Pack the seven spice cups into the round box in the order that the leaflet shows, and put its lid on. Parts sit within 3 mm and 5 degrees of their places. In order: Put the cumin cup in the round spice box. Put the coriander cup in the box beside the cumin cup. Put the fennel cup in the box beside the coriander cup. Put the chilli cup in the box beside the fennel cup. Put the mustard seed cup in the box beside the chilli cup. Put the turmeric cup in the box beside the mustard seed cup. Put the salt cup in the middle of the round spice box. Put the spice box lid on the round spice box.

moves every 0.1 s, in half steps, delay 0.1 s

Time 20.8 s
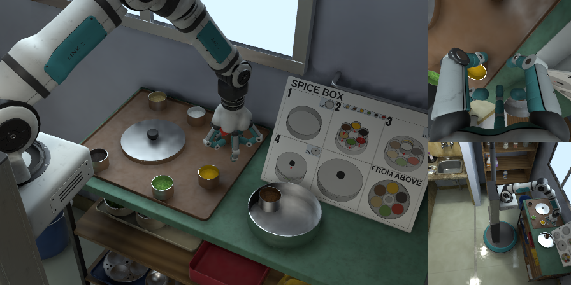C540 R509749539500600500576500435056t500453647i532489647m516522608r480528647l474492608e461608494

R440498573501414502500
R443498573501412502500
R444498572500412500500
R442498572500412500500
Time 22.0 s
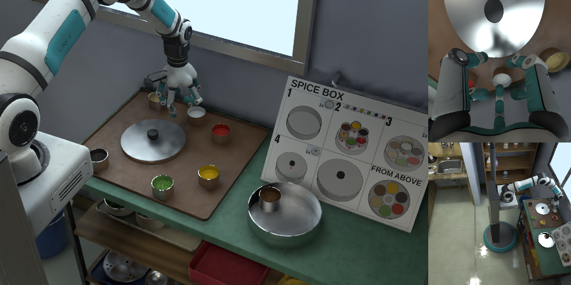C540 R470749588500600500525500597056t500453647i532489647m516522608r480528647l474492608e439618517

R442500572500412500500
R443500571500412500500
R445504569501414502500
R447510568501416502500
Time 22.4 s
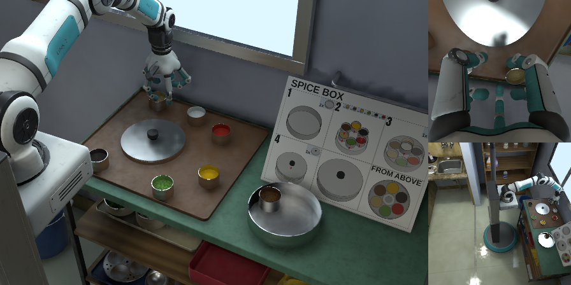C540 R458749604500600499460501592056t500453647i532489647m516522608r480528647l474492608e431627524

R451516561503422501500
R465522542503446501500
R481524522502470499500
R494514509
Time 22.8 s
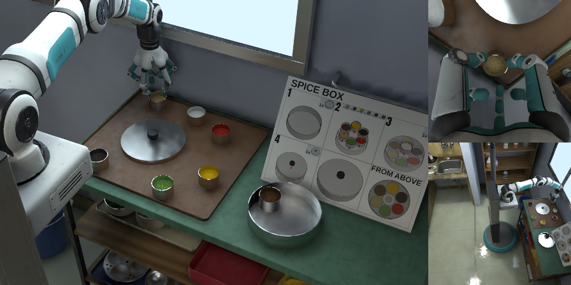C540 R448754616500600499421500562056t500453647i532489647m516522608r480528647l474492608e426641529

R498502501501496502500
R501498497501500502500
hold
hold
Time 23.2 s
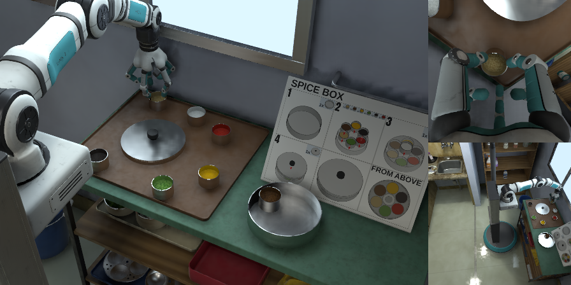C540 R448755617500600500419500559056t500453647i532489647m516522608r480528647l474492608e425645529

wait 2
R502496496
R504496495
hold
R502498496
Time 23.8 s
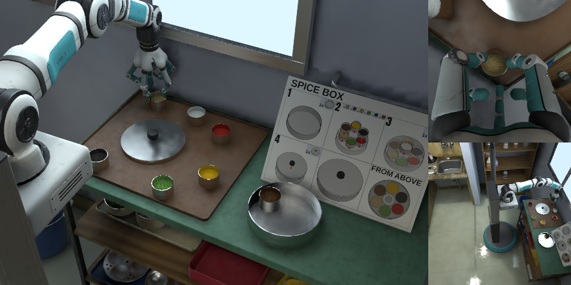C540 R448755617500600500420500559056t500453647i532489647m516522608r480528647l474492608e425645529

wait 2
R504504495
R505512492
R505516492
R503516493
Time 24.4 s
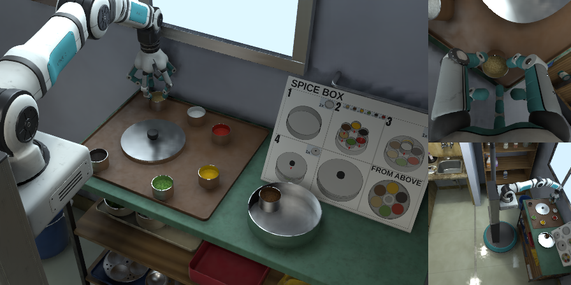C540 R449757616500600500420500559056t500453647i532489647m516522608r480528647l474492608e426645529

R502518496
R501518497
R499514496
R501508497
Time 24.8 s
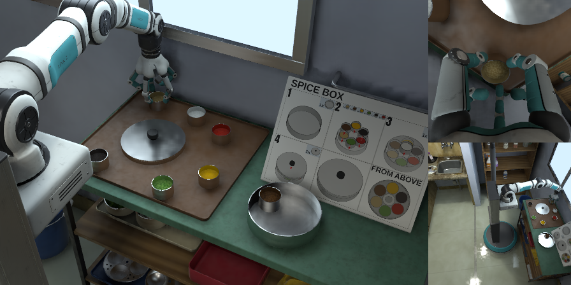C540 R449761616500600500420500559056t500453647i532489647m516522608r480528647l474492608e426649529

R501504497
hold
hold
Rt500504500i497501500r504495500
hold
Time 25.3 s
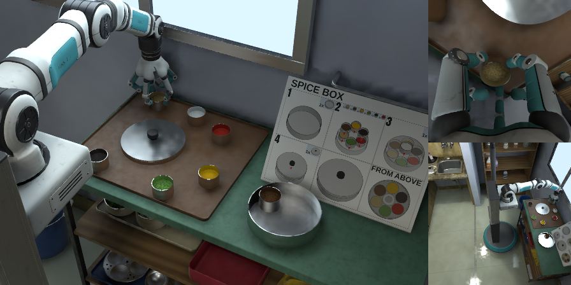C540 R449763616500600500420500559056t500453647i532489647m516522608r480528647l474492608e426651529

R501498494
Ri498501499r502496499
Rt500502499i496501498r503495498
R501498497t500503499i495502498r505493497
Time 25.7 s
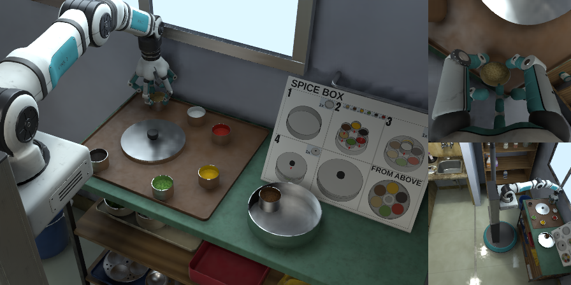C540 R449763616500600500420500559052t500456647i530490647m516522608r482525647l474492608e426650529

Ri494502498r506492497
Rt500504499r507491496
Ri493503497r507490496
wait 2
R501488497
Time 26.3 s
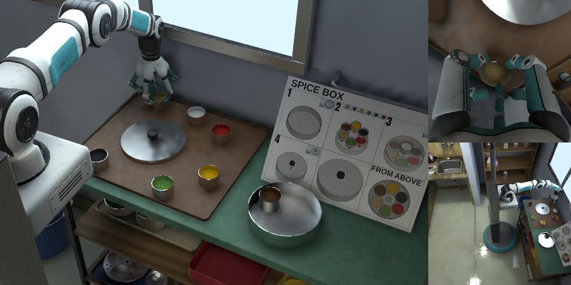C540 R449763616500600500420500559051t500457647i530490647m516522608r483524647l474492608e426650529

R501478497
R501462497
R499452496
R501448497
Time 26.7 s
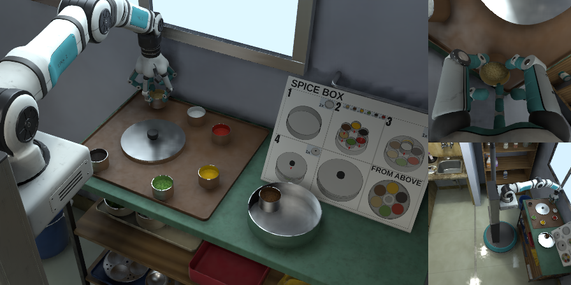C540 R449759616500600500420500559051t500457647i529490646m516522608r482524647l474492608e426646529

R501456497
R501474497
R502490496
hold
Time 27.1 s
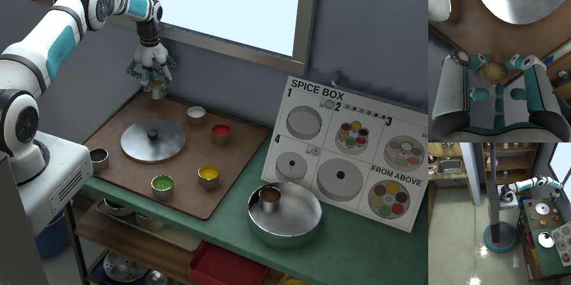C540 R449750616500600500420500559051t500457647i529490646m516522608r482524647l474492608e426639528

hold
R511490481500514500500
R523482461500532500500
R535482444500546500500
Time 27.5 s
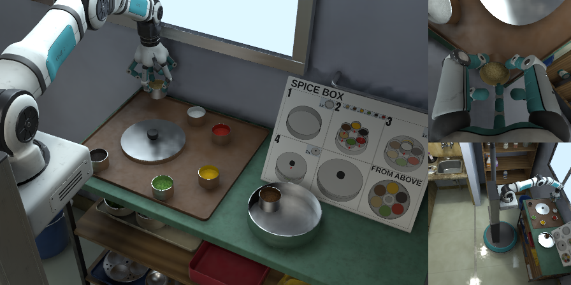C540 R450750615500600500422500563051t500457647i529490646m516522608r482524647l474492608e426638528

R544488433500556500500
R548492428500560500500
R547494426500562500500
R547496426500562500500
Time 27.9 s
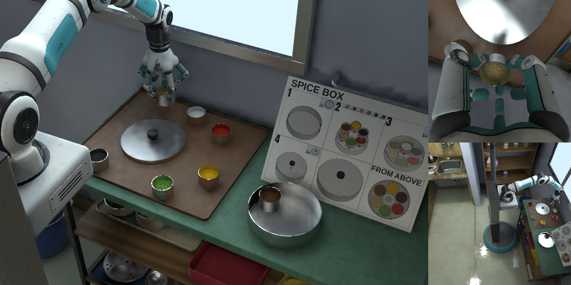C540 R459747601500600500453500588051t500457647i529490646m516522608r482524647l474492608e431624523

R547496426500560500500
R549496425500560500500
R549498425498560501500
R547498426498560501500
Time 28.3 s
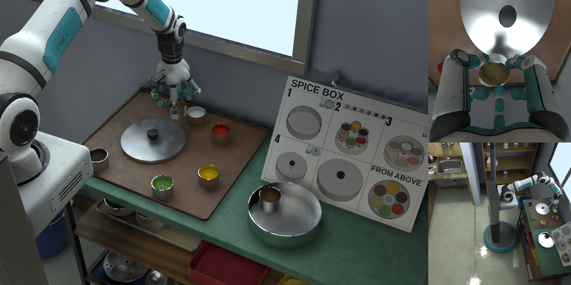C540 R469747586500600501498499600051t500457647i529490646m516522608r482524647l474492608e437615517

R547498426500562500500
R548496428499562498500
R547498426499560498500
R547498426500560500500
